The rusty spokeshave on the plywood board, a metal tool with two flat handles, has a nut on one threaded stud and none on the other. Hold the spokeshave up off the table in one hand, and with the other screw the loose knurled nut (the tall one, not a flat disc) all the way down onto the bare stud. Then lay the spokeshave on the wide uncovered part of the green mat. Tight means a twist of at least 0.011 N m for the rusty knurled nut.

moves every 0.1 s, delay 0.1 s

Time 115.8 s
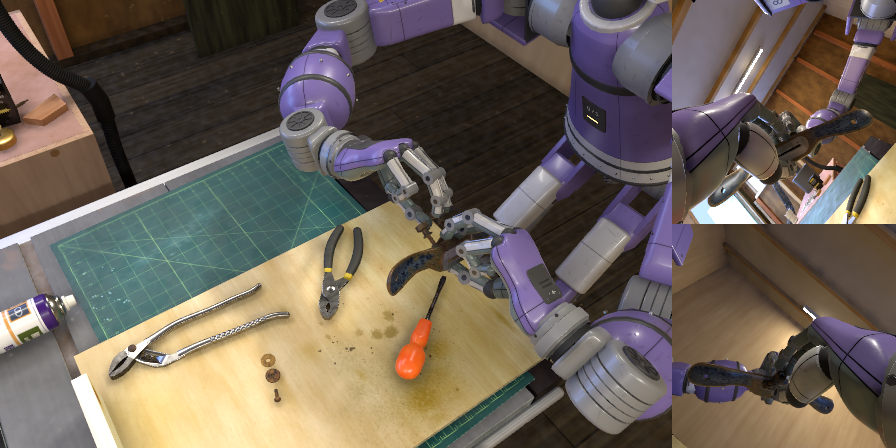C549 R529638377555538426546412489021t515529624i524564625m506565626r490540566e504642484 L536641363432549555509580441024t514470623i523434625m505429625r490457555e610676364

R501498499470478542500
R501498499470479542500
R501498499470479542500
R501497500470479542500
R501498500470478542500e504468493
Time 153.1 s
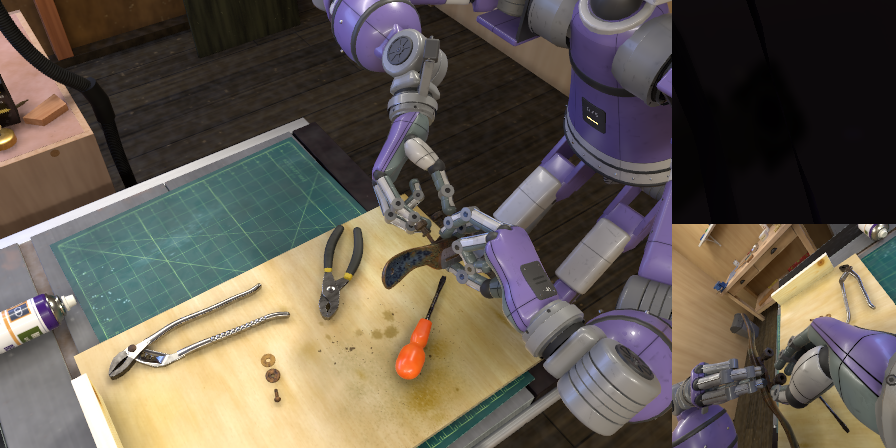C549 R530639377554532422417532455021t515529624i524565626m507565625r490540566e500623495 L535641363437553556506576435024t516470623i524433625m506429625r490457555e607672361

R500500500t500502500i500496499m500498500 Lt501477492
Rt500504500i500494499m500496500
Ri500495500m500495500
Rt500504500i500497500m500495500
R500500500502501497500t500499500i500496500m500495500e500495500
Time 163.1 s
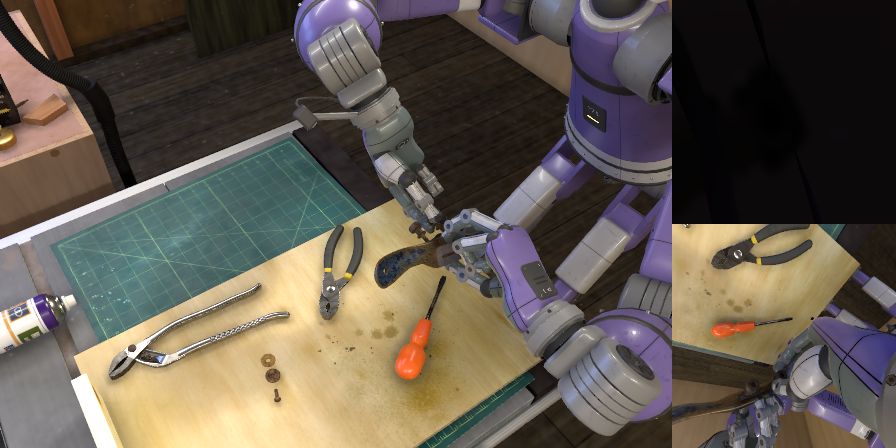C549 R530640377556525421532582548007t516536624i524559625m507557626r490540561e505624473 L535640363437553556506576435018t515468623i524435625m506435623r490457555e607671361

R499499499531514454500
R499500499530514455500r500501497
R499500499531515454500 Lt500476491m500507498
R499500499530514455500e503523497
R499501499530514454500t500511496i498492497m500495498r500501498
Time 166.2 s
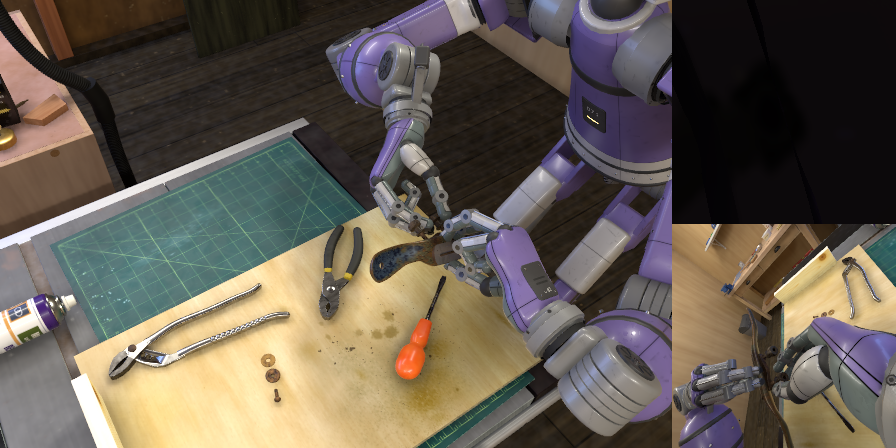C549 R530640377556524421419533452012t513533625i524560625m506559626r490543556e509659490 L535640363437553557506576435018t513467623i523434625m506433625r490457555e607671361

Rt502495500i500504501m500506499r500499505
Rt501497500i500504501m500506499r500497506 Li499514495m500509497
Ri500504501m500502500r500498506
Rt500501500m500499500r500499505
R498500502
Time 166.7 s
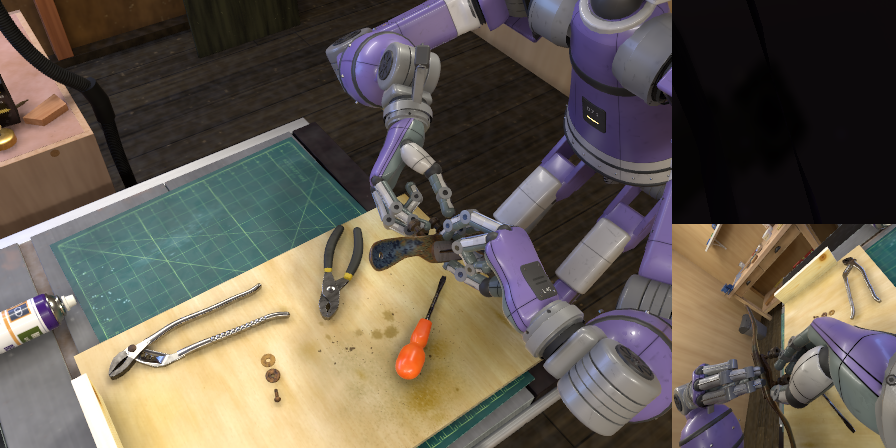C549 R530640377556524421419533452022t515528624i523564625m506567625r490540562e509659490 L535641363437553556506576435018t511467623i524435625m507432626r490457555e607671361

R496499504r500500502 Lt504477491
R494498508
R491497513i501502500
R486494520500501500500 Lt506477491
R483490527500503500500i500499500 L499500501
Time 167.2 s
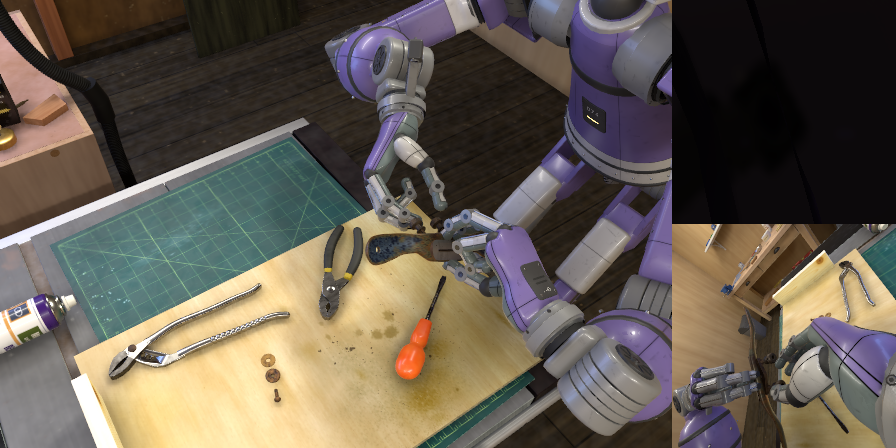C549 R527639380556524421418533452022t515529624i524567626m506565625r490540566e508659494 L535641363437553556506576435018t511467623i525435625m507432626r490457555e607671361

R480482537500506500500i500497500e495486535 L494501505500499498500
R478475543500509500500e496481537 L488504512500498496500
R476469546500512500500e497478539 L477508522500496493500
R477468546500513500500 L467512530500495491500
R478467546500514500500 L462514534500494490500t507476490m498510496
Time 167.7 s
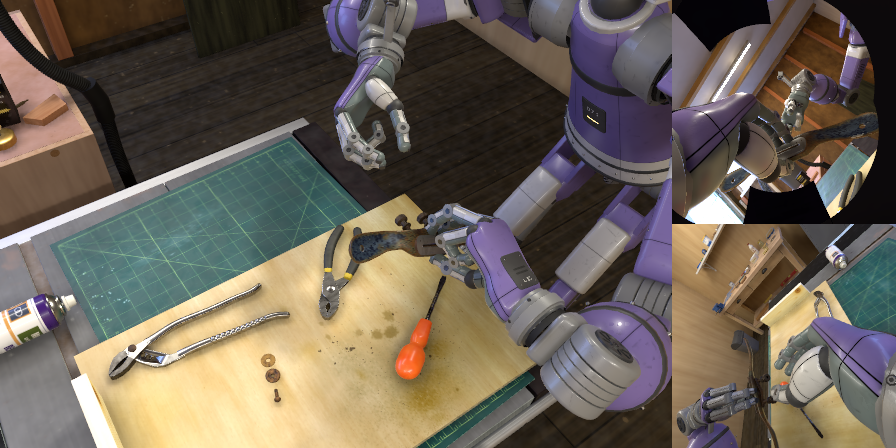C549 R515629399545524414413533464021t515529624i524565626m506565625r490540566e506651512 L530643368439557554513575435018t512467623i525435625m507432626r490457555e605673363

R478467547500514500500 L460514536499493489500
R479468545500513500500 L460514537499493489500
R480471541500512500500 L460514536500493489500
R485478530500509500500 L460515536500493489500i497514495m500508497
R491486518500505500500 L460514535500493490500e481496512
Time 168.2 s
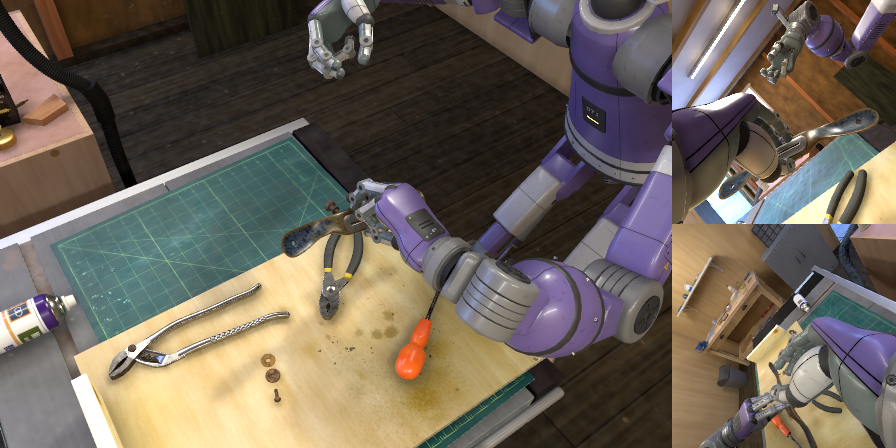C549 R502612423522524405406533487021t515529624i524565626m506565625r490540566e508639530 L508652386446570548535570438018t514467623i525435625m506433625r490457555e596675370

R496494508 L460514535500492490500e482491507
R499498502500501500500 L459516536499492489500e482485502
L459517536499493489500e480481501
Re500497502 L462518533500493490500e477483509
R500500500 L463520533500493490500e474487519
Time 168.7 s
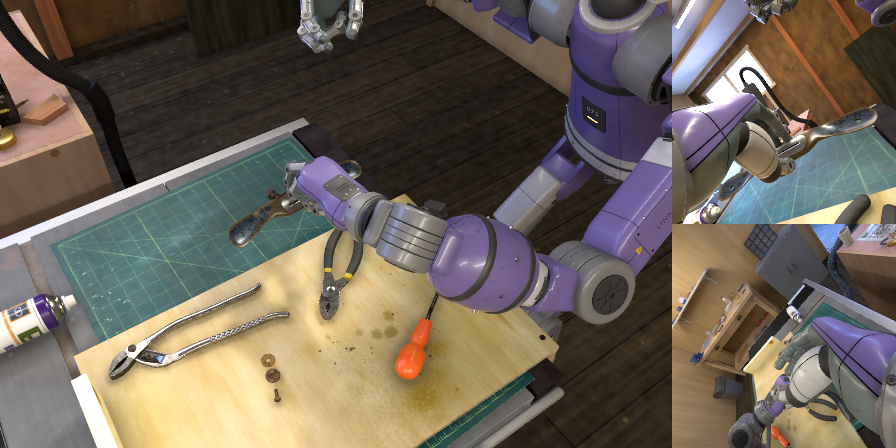C549 R500608428517524404406533491021t515529624i524565626m506565625r490540566e509637533 L487661405456580541556560443018t514467623i524434625m506433625r490457555e585668374

L466520530500494491500e475489523
L475516522500495494500
L484510514500497496500
L493504505
hold
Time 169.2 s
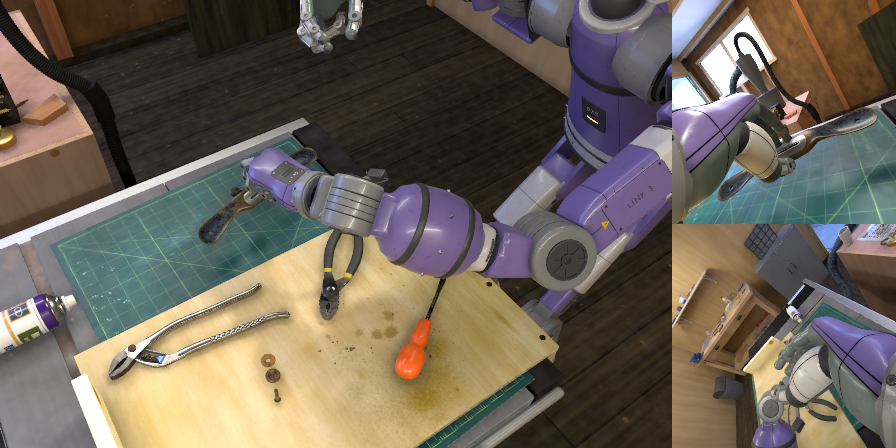C549 R500608428517524404406533491021t515529624i524565626m506565625r490540566e509636534 L472671418465586538569550449018t514467623i524434625m506433625r490457555e574663383

L500499500
L500499500
hold
hold
R501500500
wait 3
L500503500
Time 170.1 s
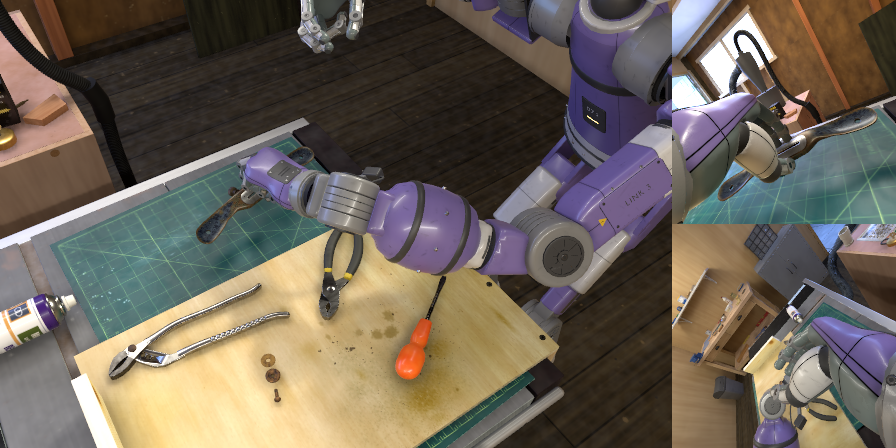C549 R500608428517524404406533491021t515529624i524565626m506565625r490540566e509636534 L471671419465586537570550449018t514467623i524434625m506433625r490457555e573663384

L500507500499499501500
L500511500
L501512500499500501500
L501512500
L500510500
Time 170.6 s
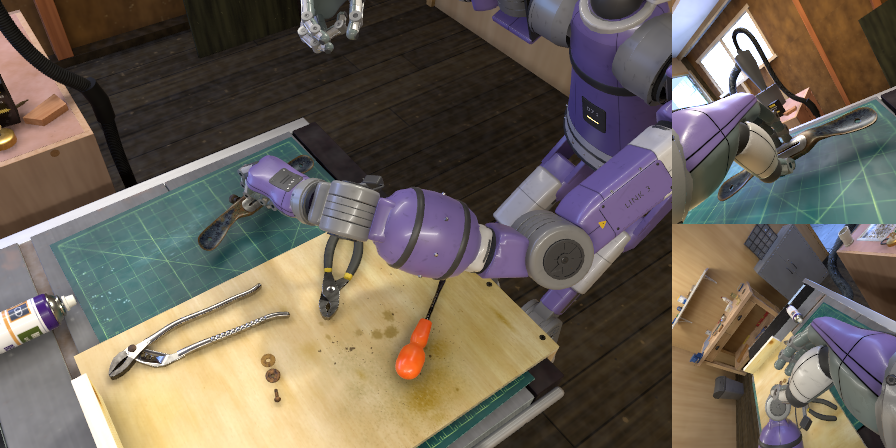C549 R500608428517524405406533491021t515529624i524565626m506565625r490540566e509636534 L471677418464586536569550448018t514467623i524434625m506433625r490457555e575665384

L500506500499500501500
L500504500
Lt504477491i498516495
hold
hold
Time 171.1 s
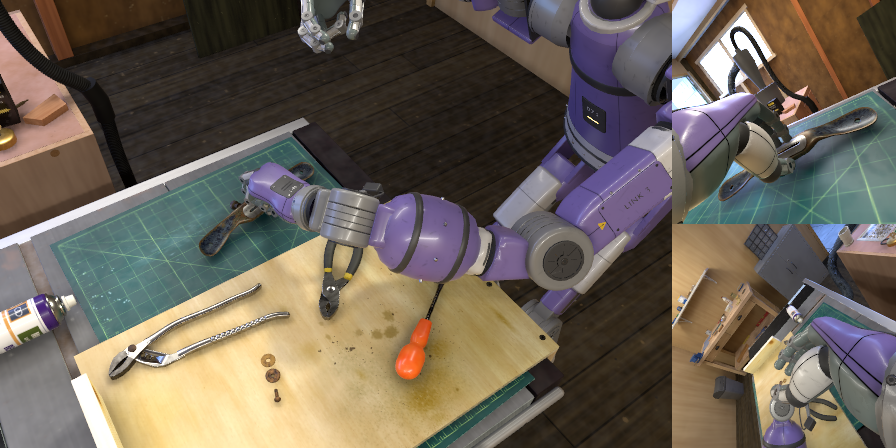C549 R500608428517524404406533491021t515529624i524565626m506565625r490540566e509636534 L471679418463586535569550448018t514467623i524434625m506433625r490457555e575666385

Lt502488496i499508498m500504499
Lt500499500i499500500m500501500
Lt500501500i500499500m500499500
Lt500501500i500498500m500498500
L500500500t500501500i500498500m500497500
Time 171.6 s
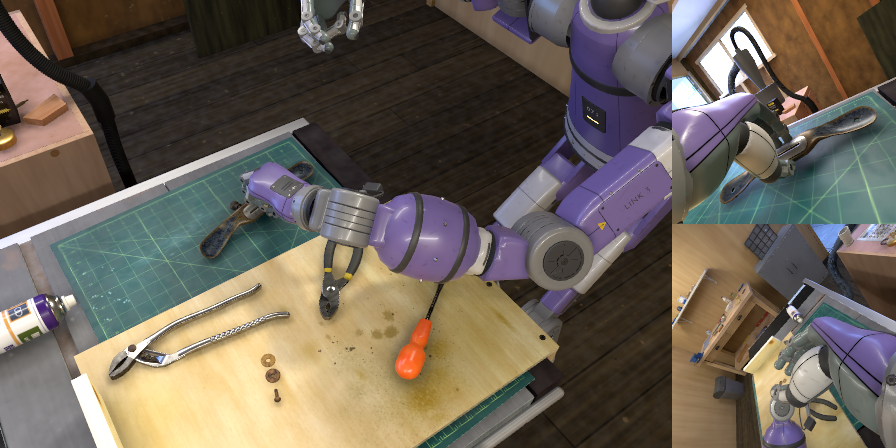C549 R500608428517524404406533491021t515529624i524565626m506565625r490540566e509636534 L471679418463586535569551448022t514469624i524433625m506432625r490457555e575666385

Lt500505500i500495500m500495500r500501502
Lt501512500i500490500m500491500r500501505
Lt501512500r500503506
Li500496500m500496500r500502506
Lt501504501i500499500r500501505
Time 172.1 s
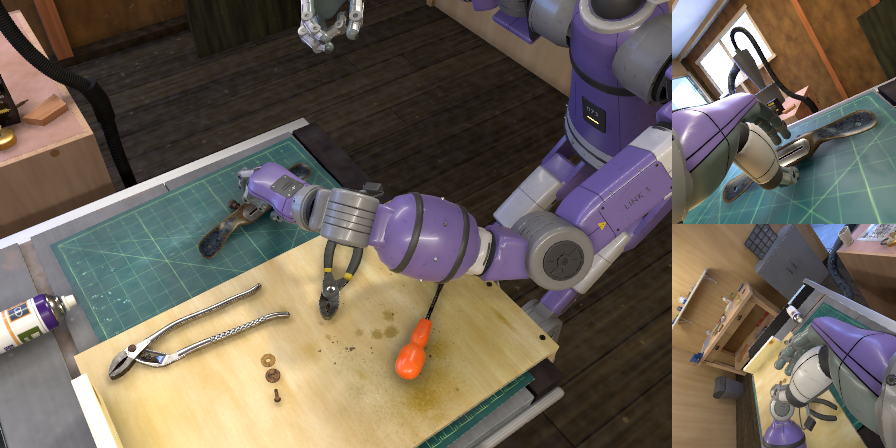C549 R500608428517524404406533491021t515529624i524565626m506565625r490540566e509636534 L471679418463586535569551448043t514481624i524423625m506423625r490459561e575666385

Lr500500504
hold
L500500501499500498500t500501500
L499501501496500497500
L498501502492500494500
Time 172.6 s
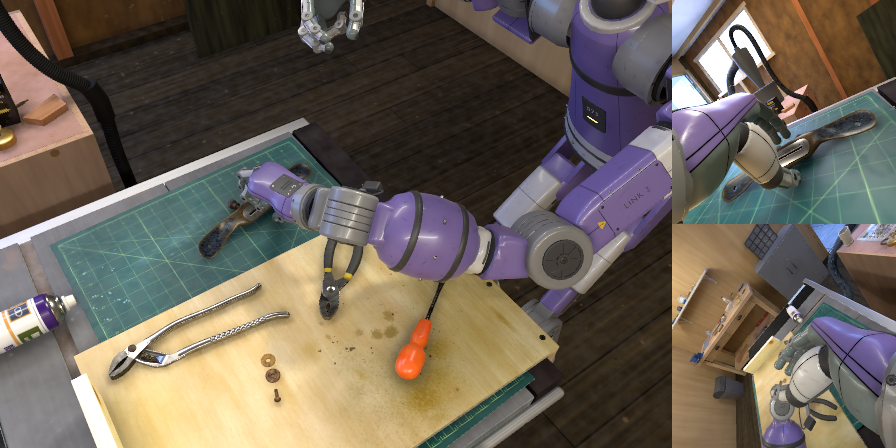C549 R500608428517524404406533491021t515529624i524565626m506565625r490540566e509636534 L471679419465588533570548447045t515483625i524423625m506423625r490460566e574665385

L496501503488499491500
L496501503488499491500
L497501502491500493500e489481501
L499500501495500496500
hold
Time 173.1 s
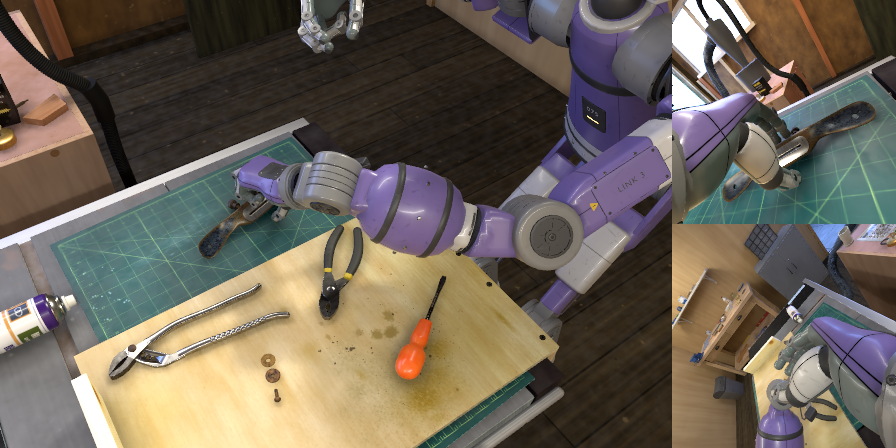C549 R500608428517524404406533491021t515529624i524565626m506565625r490540566e509636534 L470680419478596518575529441046t515484624i524423625m506423625r490460566e569657386

L500500500499500500500
hold
hold
L498501501500501500500
L497502501500502500500e497494500
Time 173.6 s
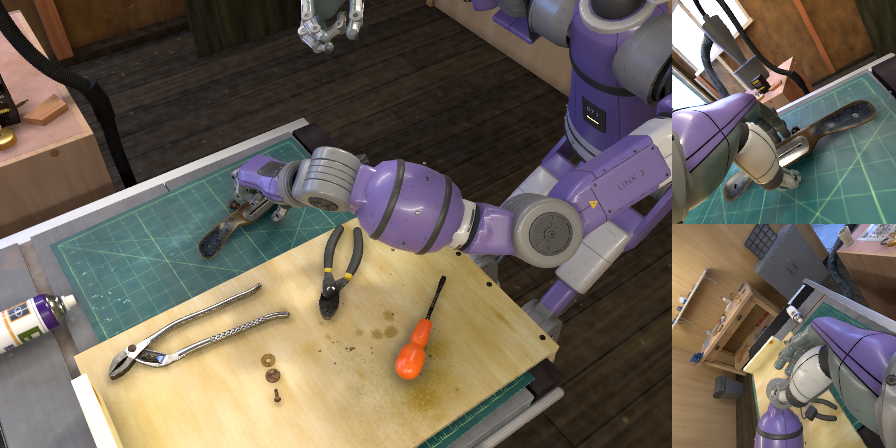C549 R500608428517524404406533491021t515529624i524565626m506565625r490540566e509636534 L469680419478596517575527440046t515484624i524423625m506423625r490460566e568655386

L497502501500502500500e497492499
L497503500501502500500e497493500
hold
hold
Lt499499500
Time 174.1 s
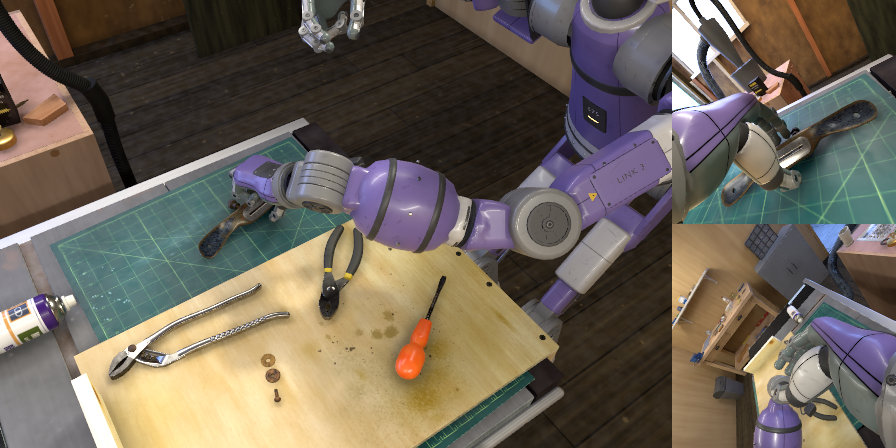C549 R500608428517524404406533491021t515529624i524565626m506565625r490540566e510636534 L469680420479596518574528439047t516485624i524423625m506423625r490460566e567652386

hold
Lt499497500i500502500m500503500
Lt499495500i500505500m500505500
Lm500505500
Lt500495500i500505500m500505500
Lt500495500i500501500m500501500
L500502500i500499500
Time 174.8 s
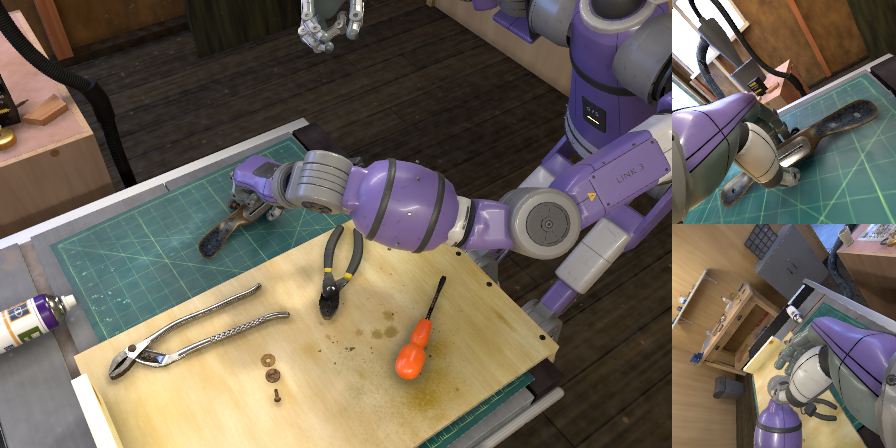C549 R500608428517524404406533491021t515529624i524565626m506565625r490540566e510636534 L468680420479596518574528438037t515480624i524428625m506428626r490460566e567652386

Lt500496500m500499500
Lt500495500
hold
Lt500495500
Lt500491497i499505499m500506498r500500499
R500500500 Lt501481494i499511498m500511496r500500497
Lt502473490i498515497m499515495
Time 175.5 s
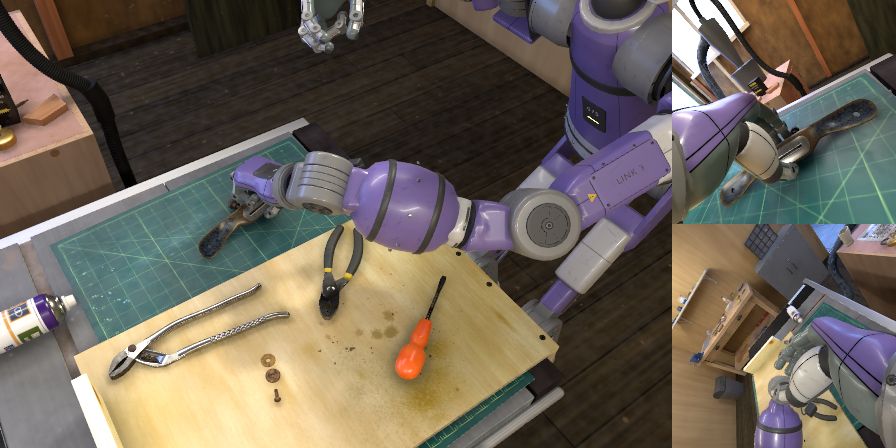C549 R500608428517524404406533491021t515529624i524565626m506565625r490540566e510636534 L468681420479596518574528439032t515473625i524426625m506426625r490460565e567653386

Lr500500497
Lr500500497
L499502500499500499500
Lr500500497
hold
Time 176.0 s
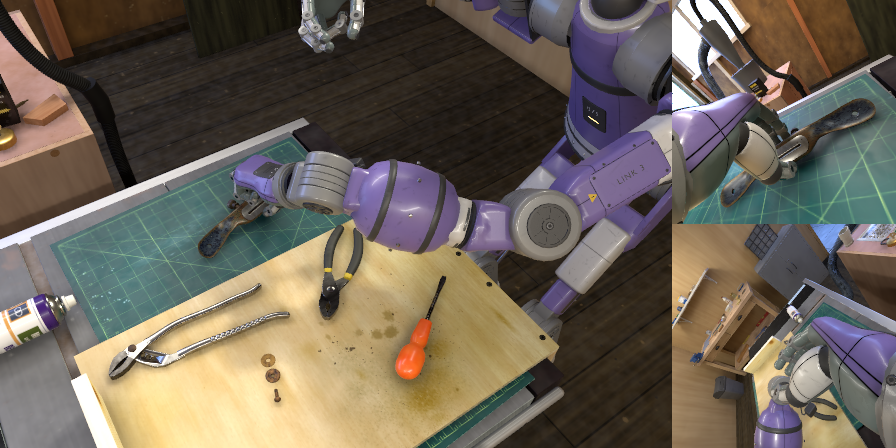C549 R500608428517524404406533491021t515529624i524565626m506565625r490540566e510636534 L468680420478596518574528438026t515471624i523430625m506429624r490460560e567653386

R499500500500499502500 Lr500499497
R499500500498497512500 L500501499
R499501500496494524500 L500498499e500495496
R499501500494491536500 L500491498t503475491m500513496r500499499e499490493
R500500500493489545500 L501483497e499488493
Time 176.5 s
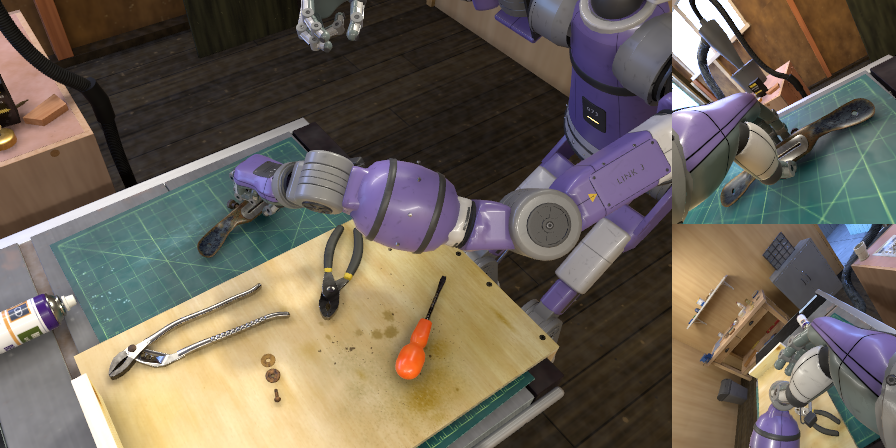C549 R500608428517524405402508484021t515529624i524565626m506565625r490540566e514639540 L468679419479596518574528438025t515469623i523430625m506428625r490459557e567651384

R500500500492487551500 L503472497500500500500e500487492
R501500500491486552500 L508464493500500502500t503478492i499512497m500515494r500499499e503488486
R500501500491486552500 L519461483502502505500e515496473
R499501499491487551500 L531465473503503508500
R499500498491487551500 L540474467504504511500
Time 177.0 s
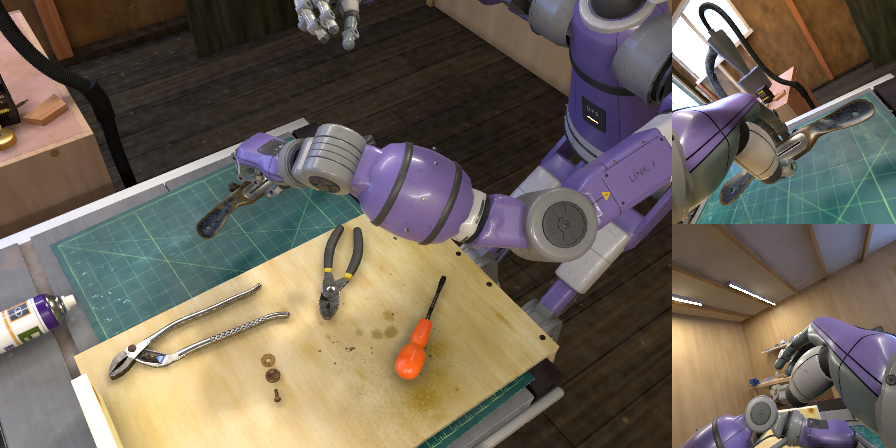C549 R500608428517525405434431470021t515529624i524565626m506565625r490540566e520640549 L472665416476595519572531438025t515469623i524430625m506428626r490457556e570647377

R501501497491485551500 L544480464504504512500e543525466
R503504494492483551500 L545485463505504512500e546525471
R504507490492482551500 L546486462505505513500
R506509487491481550500 L546487462505505513500
R508510485490479550500 L546487462505505513500
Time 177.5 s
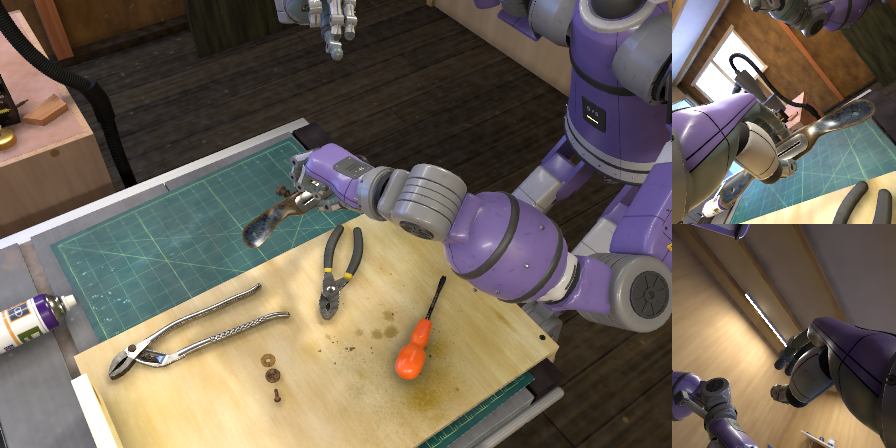C549 R501610425521525406536408484021t515529624i524565626m506565625r490540566e510641532 L497653396455585528557552436025t515469623i524430625m506428626r490457555e598660358

R509510483489478551500 L546487462505505513500
R509511480488477550500 L544487463504505513500
R511513479487476549500 L545487462504505513500
R512514478486475548500 L545487463505504513500
R513514477484475548500 L543488465505504512500
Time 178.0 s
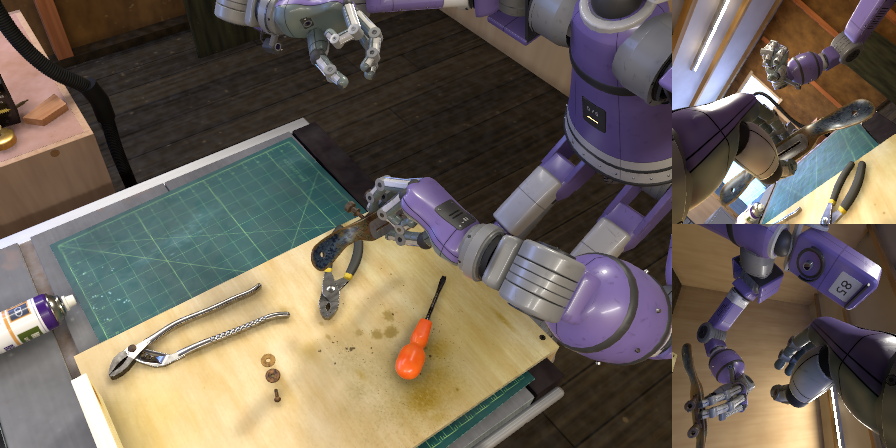C549 R506616416534527410591468525021t515529624i524565626m506565625r490540566e502637507 L519646378440571537539567436025t515469623i524430625m506428626r490457555e616666354

R513514476482474547500 L540489467504504512500
R514515476481474546500 L529492475503503509500e517502499
R514515476479475545500 L518494484502502505500e511500498
R514514477477476543500 L508497493e504500499
R515514477475476543500 L503499498501501501500t502479492m500515494e501500500
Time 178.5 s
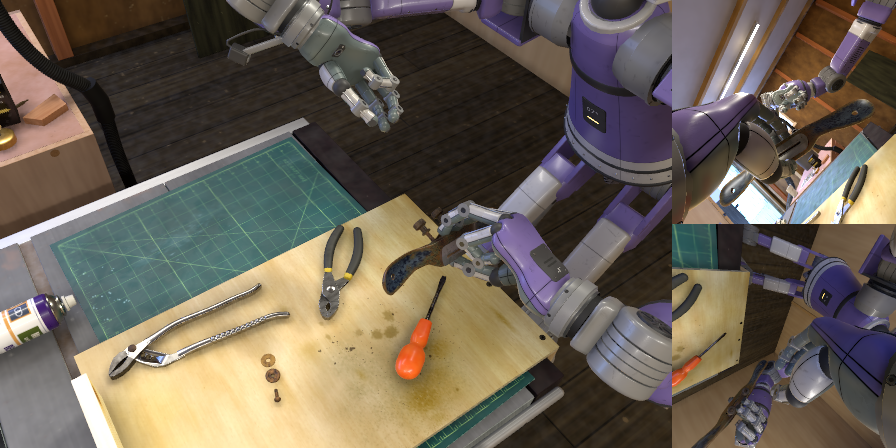C549 R514625404550532419558557559021t515529624i524565626m506565625r490540566e501627486 L537641364430556544522576439024t515469623i524430625m506428626r490457555e629669354

R515513477473477543500
R515512478472479542500 L500500500500500500500
R515511480471480542500
R514509482472482540500
R513508483471482540500
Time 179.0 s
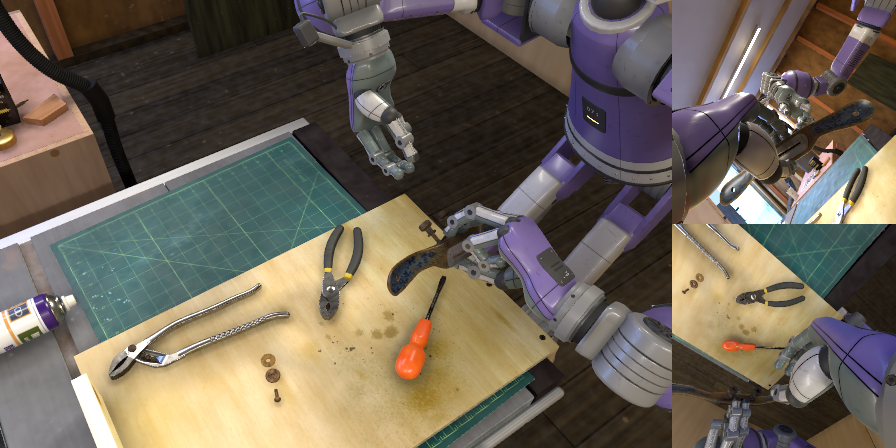C549 R522632392556535425474594524021t515529624i524565626m506565625r490540566e502630485 L537640364430556545521576439025t515469623i524431625m506429625r490457555e629668354

R512508485471482539500
R510507488473483536500
R508505491475485532500e502519520
R505504494480489525500e503517516
R503503497486492517500e503514511
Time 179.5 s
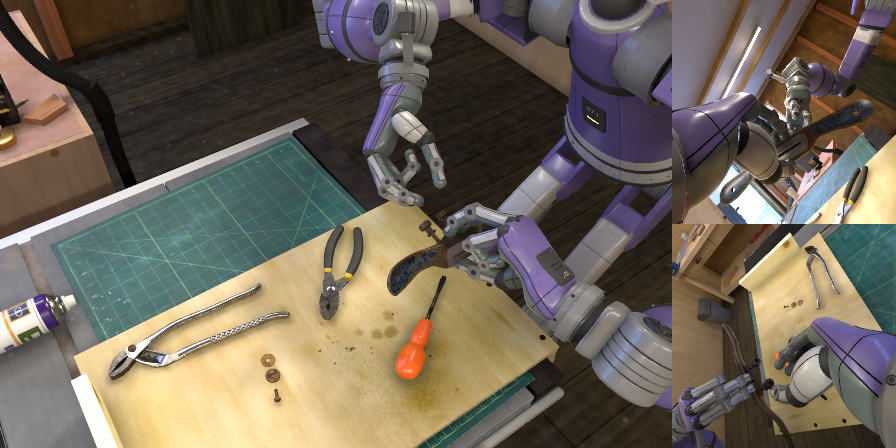C549 R528635384556535425420546462021t515529624i524565626m506565625r490540566e502641495 L537640364430556545521576439025t515469623i524431625m506429625r490457555e629668354

R502502498493496509500
hold
R500500500499500500500
hold
hold
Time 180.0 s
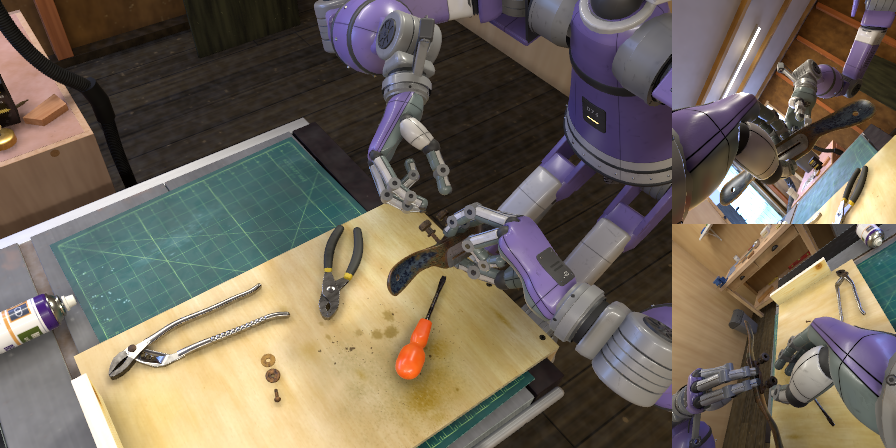C549 R529636383556535425418532453021t515529624i524565626m506565625r490540566e503644496 L537640364430556545521576439025t515469623i524431625m506429625r490457555e629668354

R500501499499499499500
R501502496498498498500
R501503493497497497500
R503504491497496497500
R505504491498497498500
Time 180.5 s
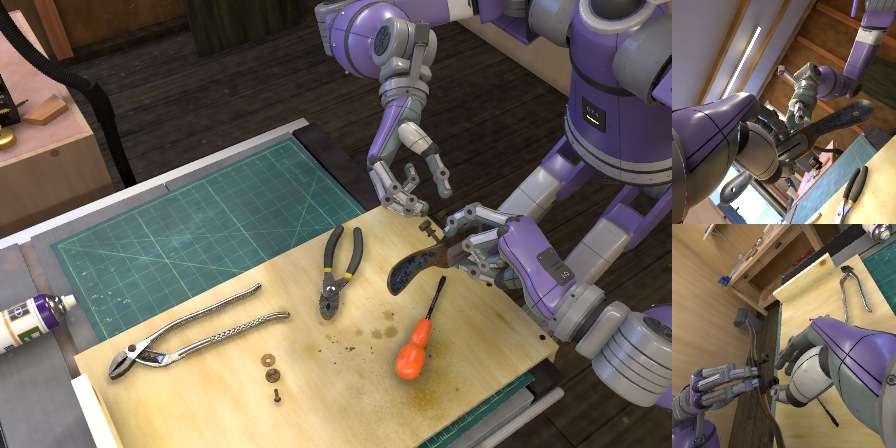C549 R529637381559531425420533450021t515529624i524565626m506565625r490540566e503645496 L537640364430556545521576439025t515469623i524431625m506429625r490457555e629668354

R507504491
R505503493
R503502496500500500500
hold
hold
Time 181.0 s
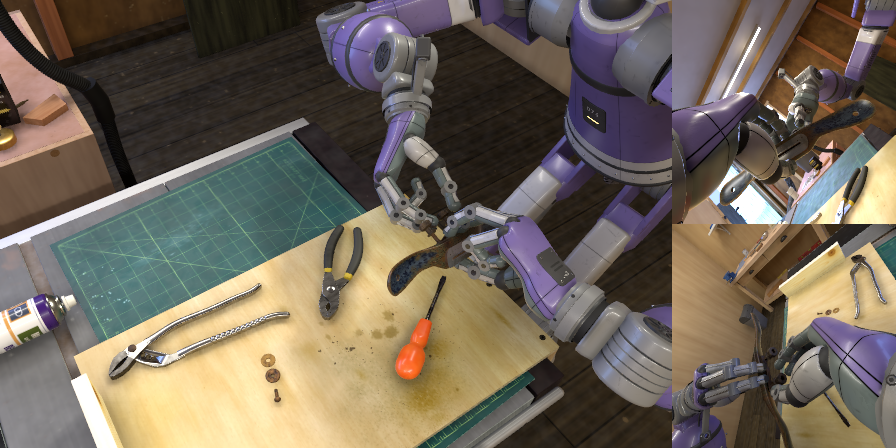C549 R532638377562529427422533447021t515529624i524565626m506565625r490540566e504647492 L537640364430556545521576439025t515469623i524431625m506429625r490457555e629668354

hold
Rt500505500i500494500m501496500
Lt501479493m499516493
Ri500494500m500495500
Rt500504500i500494500m500495500
Rt500504500i500493499m500495500
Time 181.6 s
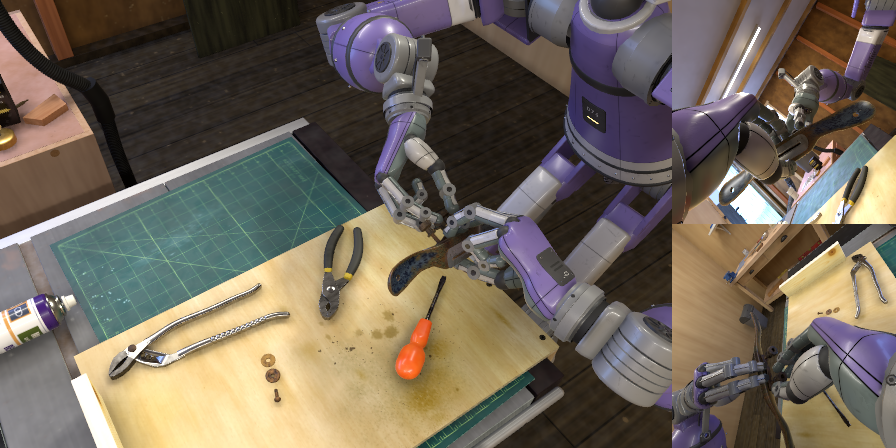C549 R532638377562529427422533447011t515533625i524558626m506560625r490540566e504647492 L537640364430556545521576439025t515470624i523431625m506429625r490457555e629668354

Rt500501500i499497499m500499500
Rt501505498i499497499m500499499r500500499
Rt502510496i498496498m499497498r500500497
R500500500507503491500t502511497i499495498m499496498
R500500500521509474500i499494498m500495498r500500497
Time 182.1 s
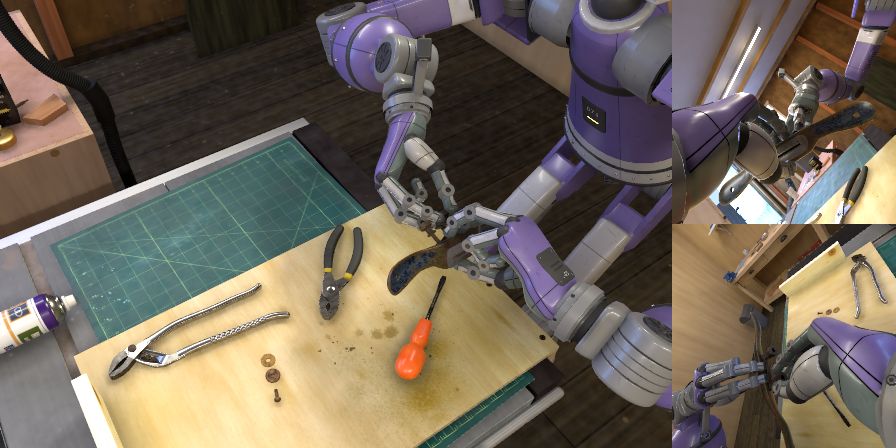C549 R532638377562529427422535448008t515535624i524557626m506559625r490540564e504647492 L537640364430556545521576439025t514470624i523431625m506429625r490457555e629668354

R500499500531514462500r500500497 L500499499
R501499499534516459500t501509497
R501499500534516459500r500500497
R500499500535516458500
R500499500534515459500r500501497 Lt503478492i499510497
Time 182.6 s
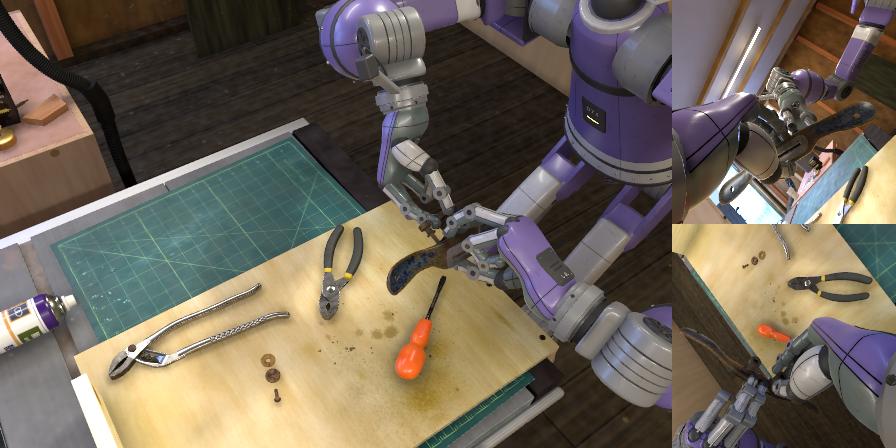C549 R532638377562528426471595512007t515535624i525557626m507558625r490540559e505635475 L537640364430556545521576439025t514470624i523431625m506429625r490457555e629668354

R500499500534515459500
R501499500533515459500e508488476
R501500499533515460500r500501499e507485481
R499500499534516459500e507489483
R499499499534516458500
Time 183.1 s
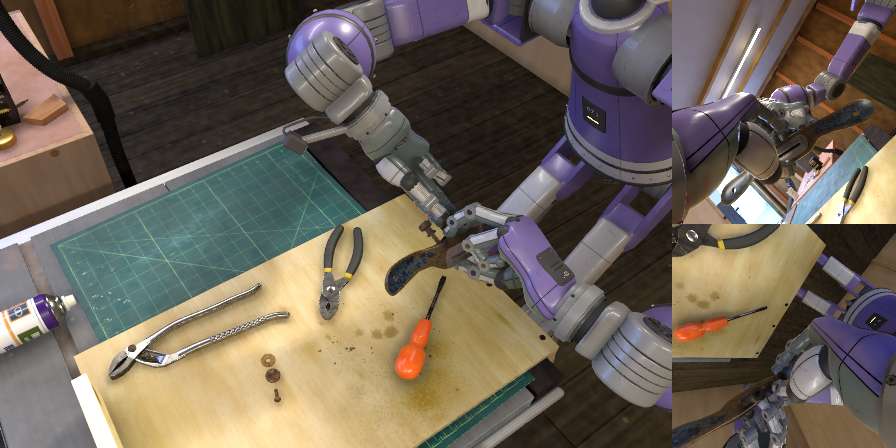C549 R532638377562529427541567562007t515535624i525556626m507558625r490542557e508630464 L537640364430556545521576439025t515470623i524431625m506429625r490457555e629668354

R499500500534516458500i498494498r500501499
R500500500533516459500
R500500500534516459500
R500501500534517458500
R499501500533516459500
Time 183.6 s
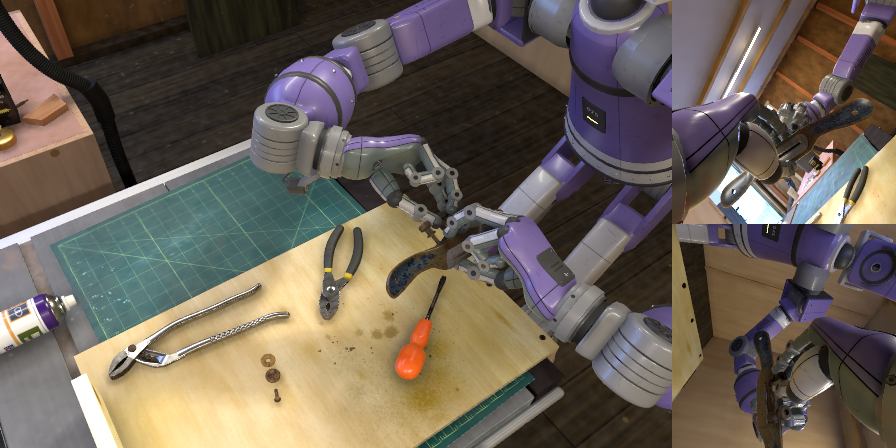C549 R532638376562529427578465552007t515535624i525556626m507558625r490543556e511641462 L537640364430556545521576439025t515470623i523431625m506429625r490457555e629668354

R499501501533516458500
R500501500534516458500
R500501501534516458500e496528545
R500500501533517459500
R501501501533517458500
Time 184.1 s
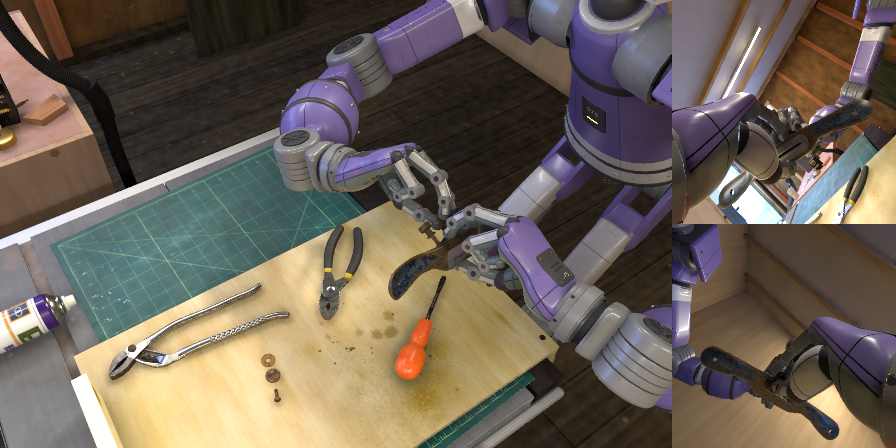C549 R532638377562529427530405487007t515535624i525556626m507558625r490543556e509656482 L537640364430556545521576439025t516470624i523431625m506429625r490457555e629668354

R501501501533516459500
R501501501533516459500
R500500500534517459500
R501499500534517459500
R501499500534517458500
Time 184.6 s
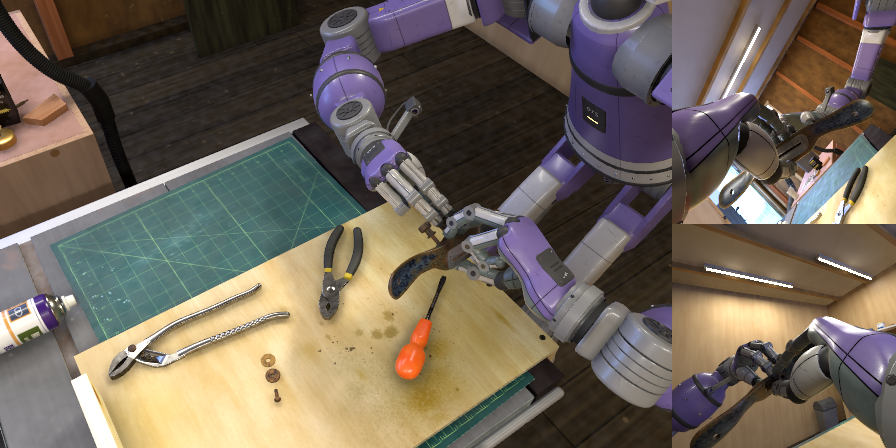C549 R532638377563528427452441435007t515535624i524556626m507558625r490543556e504650500 L537640364430556545521576439025t515470624i524431625m506429625r490457555e629668354

R500500500534516459500
R500501501534516459500
R500500501535516460500
R501500501528512469500
R501500501514506486500
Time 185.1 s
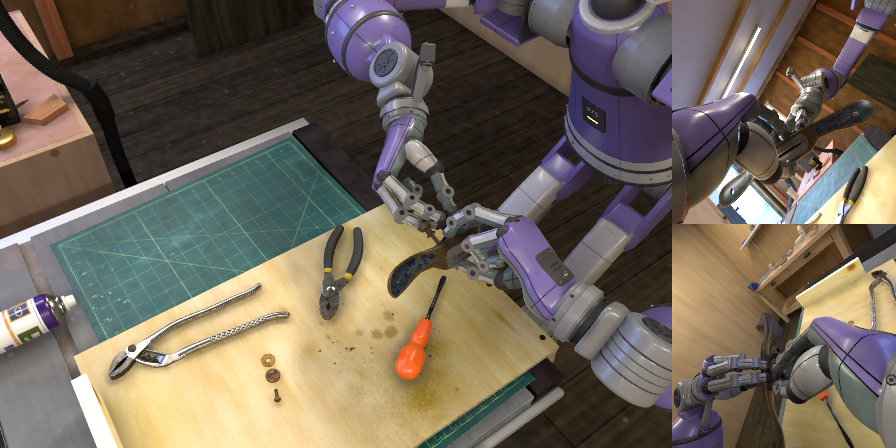C549 R532638377562528427422524442007t515535624i524556626m507558625r490543556e500629498 L537640364430556545521576439025t515470623i524431625m506429625r490457555e629669354

Lt501478493
R500500500500500500500
hold
hold
Rt501505499i499497499m500498499
Rt499500500i500499500m500499500
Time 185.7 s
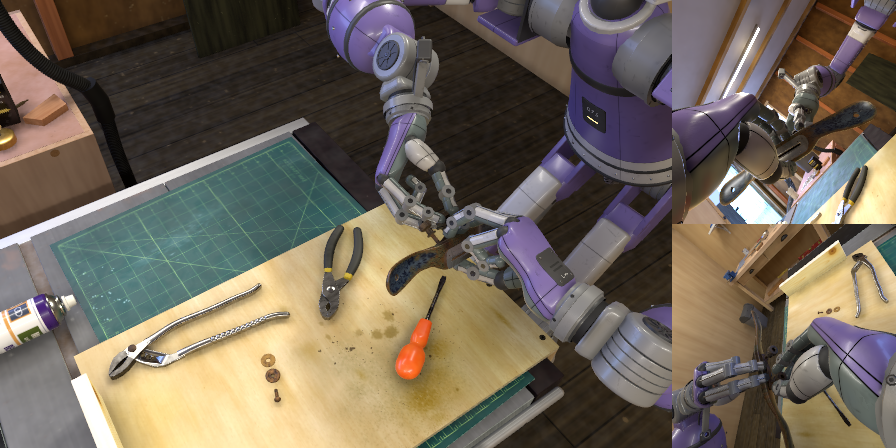C549 R532639377562529427422533447008t515535624i525557626m507558625r490543556e500624497 L537640364430556545521576439025t514470624i524431625m506429625r490457555e629668354

Rt500499500i500501500m500501500
Rt500499500i500502500m500502500
Rt500498500i500502500m500503500
Rt500497500i500503500m500503500
Rt500496500i500508499m500504500r500499504
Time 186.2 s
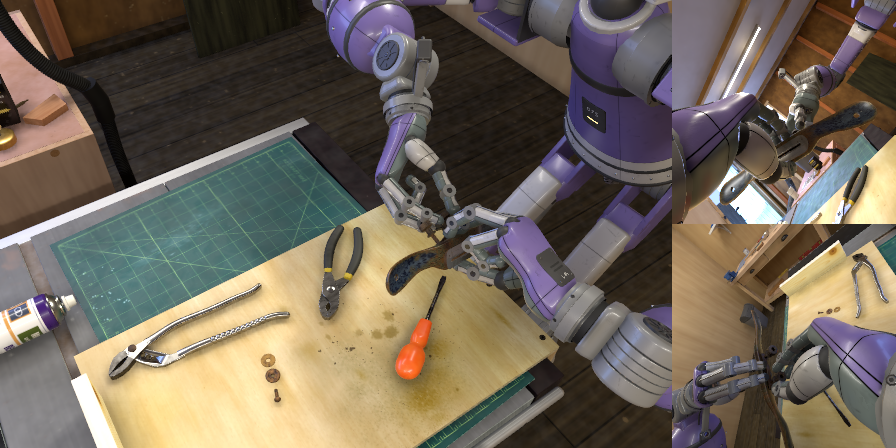C549 R532639377562529427422533447013t515532624i525560626m507561625r490543556e500624497 L537640364430556545521576439025t514471624i524431625m506429625r490457555e629668354

Ri499507499r500498506
Ri499503499m500502500r500497507
Rr500499505
R499500500492496509500r500500504 Lt503478492
R499500500479491526500e501527511
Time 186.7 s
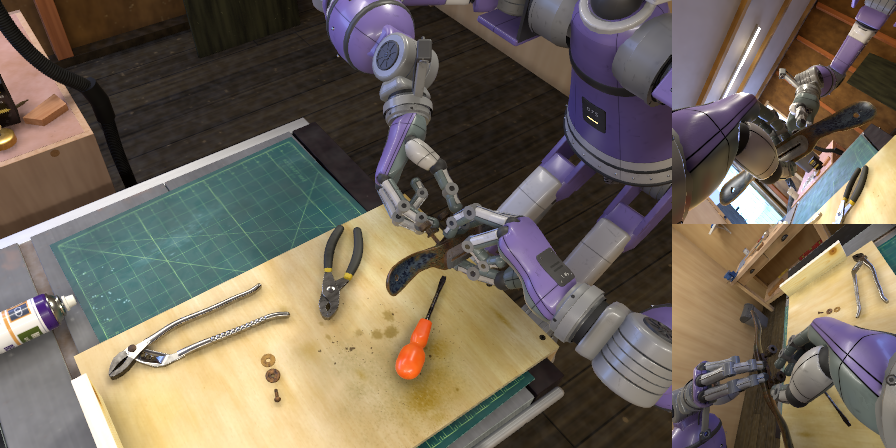C549 R532639377562529427422533447021t515529624i524566625m507564625r490540563e500624497 L537640364430556545521576439025t514471624i524431625m506429625r490457555e629668354

R499501500469486538500
R500500500466484541500
R500501500465484543500
R500501500465484543500
R500501500466484541500m500501500
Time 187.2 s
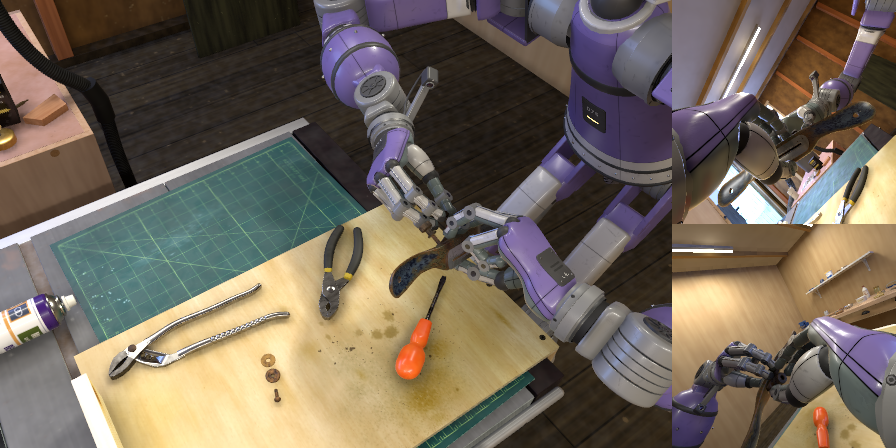C549 R532638377562529427442453433021t515529624i524565625m507564625r490541566e503646501 L537640364430556545521576439025t515471624i524431625m506430625r490457555e629668354

R500502500466484541500
R499502499466484542500
R499501499465484542500
R500500499466483542500
R501500499466483542500
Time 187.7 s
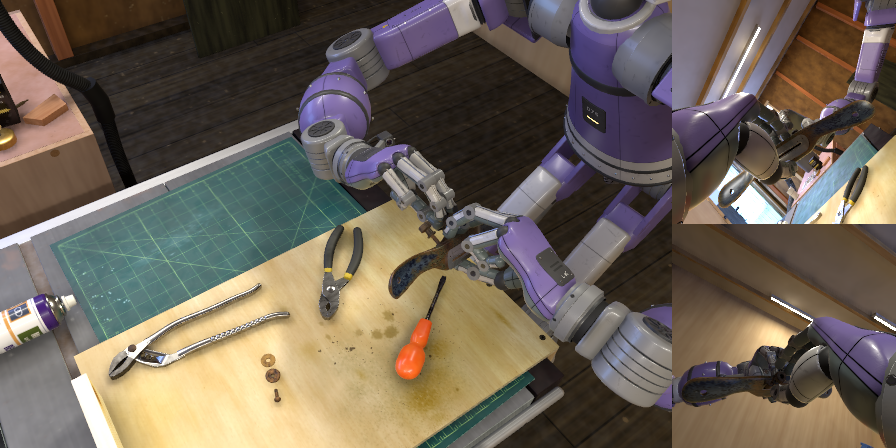C549 R532639377561528426525404484021t515529624i524565625m507565625r490541566e510658482 L537640364430556545521576439025t515471624i524431625m506430625r490457555e629668354

R501499500466483542500
R500498500466483543500
R500498499467484542500
R501498500467484542500
R501498500467484543500
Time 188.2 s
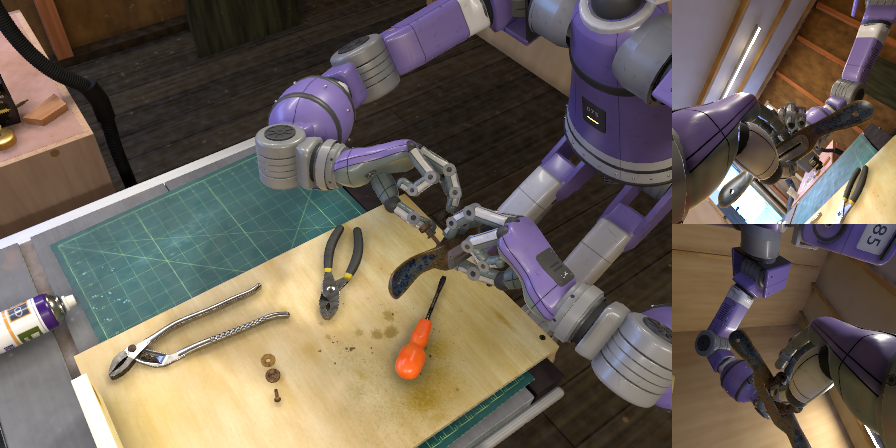C549 R532638377561528426577459549021t515529624i524565625m507565625r490541566e512642462 L537640364430556545521576439025t515471624i524431625m506430625r490457555e629668354

R501499500467484543500
R501499500467484543500
R501499501467484542500
R500499501467484542500
R500499501466484543500
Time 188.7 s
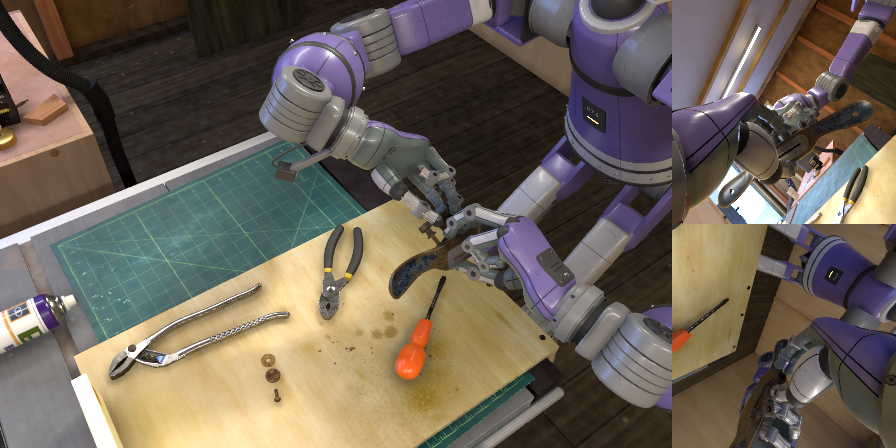C549 R532638377561528426559546567021t515529624i524565625m507565625r490541566e510632461 L537640364430556545521576439025t515471624i524431625m506430625r490457555e629668354

R500500501466484542500
R500500501467484541500
R500500500467484542500
R501500500467485541500
R501500501466484542500
